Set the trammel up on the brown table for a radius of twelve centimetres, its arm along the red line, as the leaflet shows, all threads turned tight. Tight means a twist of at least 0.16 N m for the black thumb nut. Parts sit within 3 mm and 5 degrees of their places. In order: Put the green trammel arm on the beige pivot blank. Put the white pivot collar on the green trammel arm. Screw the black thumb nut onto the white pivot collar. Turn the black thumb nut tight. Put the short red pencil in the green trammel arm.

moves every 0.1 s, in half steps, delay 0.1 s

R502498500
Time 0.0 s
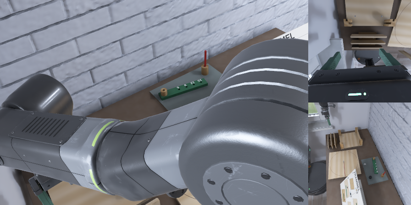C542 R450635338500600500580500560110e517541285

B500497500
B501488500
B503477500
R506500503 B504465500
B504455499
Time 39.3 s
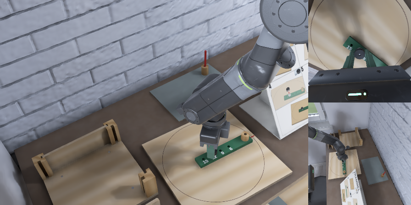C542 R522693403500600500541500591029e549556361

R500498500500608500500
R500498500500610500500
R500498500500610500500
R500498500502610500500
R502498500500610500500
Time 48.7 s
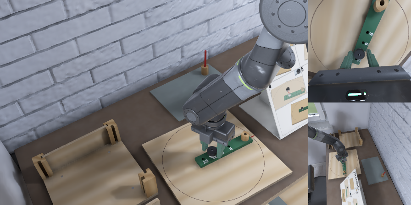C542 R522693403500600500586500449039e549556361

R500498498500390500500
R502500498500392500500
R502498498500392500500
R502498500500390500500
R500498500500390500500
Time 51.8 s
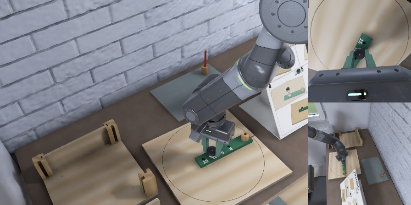C542 R522693403500600500414500551028e549556361

R502498500500610500500
R502498498500610500500
R502500498500610500500
R502500498500610500500
R502500498500610500500
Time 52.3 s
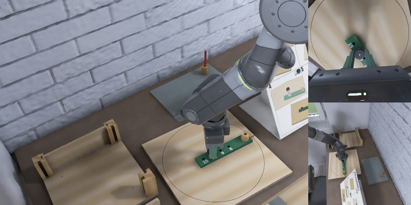C542 R522693403500600500511500599028e549556361

R502500498500610500500
R502498498500610500500
R502498498500610500500
R502500498500610500500
R502500498500610500500
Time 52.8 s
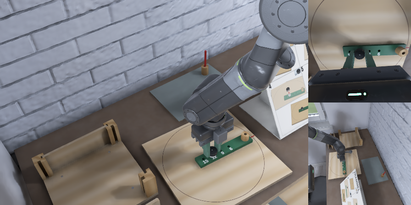C542 R522693403500600500591500541028e549556361

R502500498500608500500
R502500498500608500500
R502498498500610500500
R502498498500610502500
R500500498500610502500
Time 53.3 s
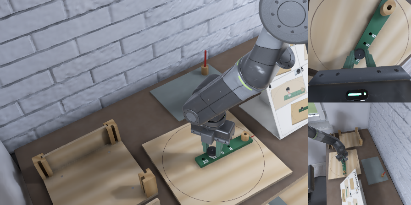C542 R522693403500600500582500443028e549556361

R500500498500610500500
R500500498500606500500
R500500498500584500500
R500498498500558500511
R500498498500532502500
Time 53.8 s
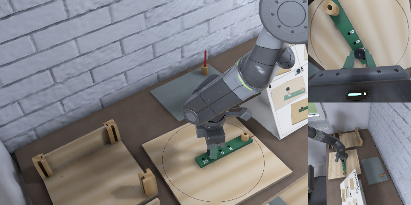C542 R522693403500600500506500400028e549556361

hold
hold
hold
R502500500
hold
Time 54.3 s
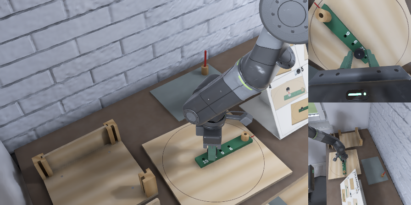C542 R522693403500600500486500401039e549556361

hold
hold
R502498498500466500500
R502498498500428500500
R502498500500406500500
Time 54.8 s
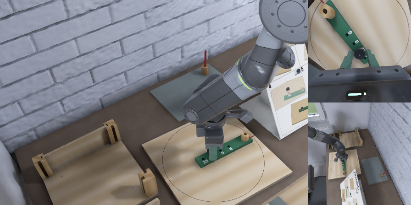C542 R522693403500600500504500400039e549556362

R502498500500396500500
R502498498500392500500
R500498498502392500500
R500500498502392500500
R502500498500390500500
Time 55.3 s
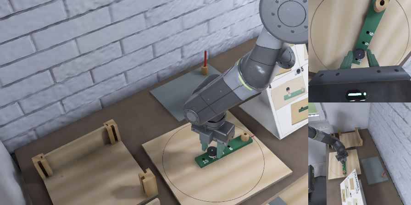C542 R522693403500600500586500448039e549556361

R502498498500390500500
R502498500500390500500
R502498498500390500500
R502500498500392500500
R500498498500392500500
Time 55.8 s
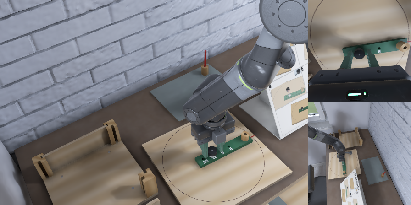C542 R522693403500600500588500547039e549556361

R500498500500390500500
R502498500500390500500
R502500500500390500500
R502500498502390500500
R502498498502392500500
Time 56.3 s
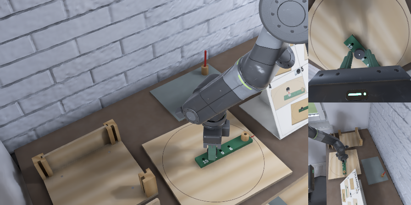C542 R522693403500600500514501599039e549556362

R502498498500392500500
R500498500500390500500
R500498500500390500500
R502498498500390500500
R502500498500390500500
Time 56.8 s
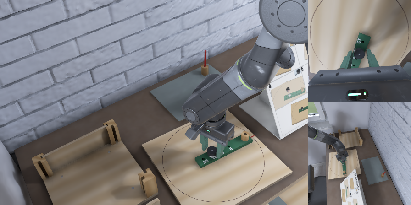C542 R522693403500600500416500555039e549556362

R502500498502396500500
R500498498502416500500
R502498498500442500461
R502498500500470500500
hold
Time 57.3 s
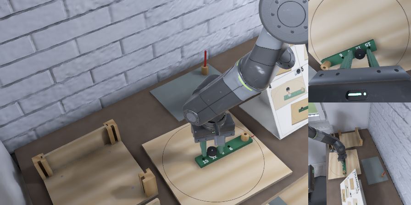C542 R522693403500600500402500481039e549556361

hold
hold
hold
R502500498500506502500
R502500498500536502500
R502500498500572500500
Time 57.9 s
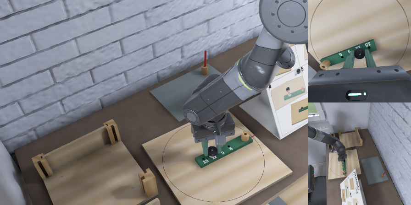C542 R522693403500600500401500485029e549556361

R502500498500598500500
R502500498500612500500
R500500498500618500500
R500500498500618502500
R500500498500618502500
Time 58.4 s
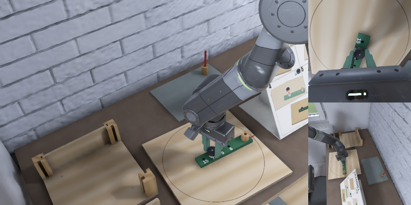C542 R522693403500600500433500574029e549556361

R500500498500618500500
R500500498500618500500
R500500498500618500500
R500500500500618500500
R500500500500618500500
